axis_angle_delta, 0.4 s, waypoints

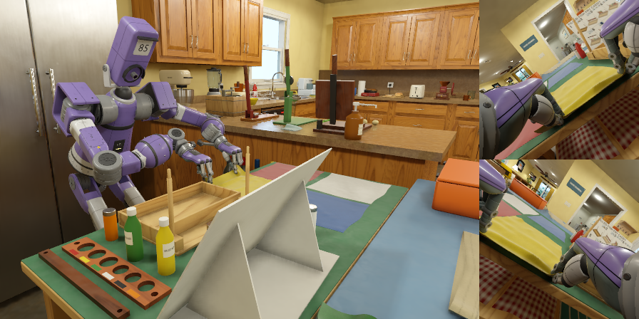R 536 68 25, 34 0 -94, 94 0 34, 0, tips 15 40 125, 25 49 125, 7 50 126, -10 43 56. L 532 241 25, 37 -4 -93, -92 8 -37, 0, tips 9 -40 125, 17 -48 124, 6 -44 64, -10 -42 57. Base. Camera 1345 -767 424, -60 76 -26, 79 62 1

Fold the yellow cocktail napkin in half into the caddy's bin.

right position: 0.0 0.0 0.0; thumb: 0.1 1.5 -0.5; index: -0.3 -0.7 -0.3; middle: -0.1 -0.8 -0.4; ring: 0.0 0.0 0.0
left position: 0.0 0.0 0.0; gripper: 1.2; thumb: 0.7 1.2 -0.1; index: -0.2 -1.8 0.1; middle: 0.0 0.1 0.9; ring: 0.0 0.2 0.8
base: 0.0 0.0 0.0
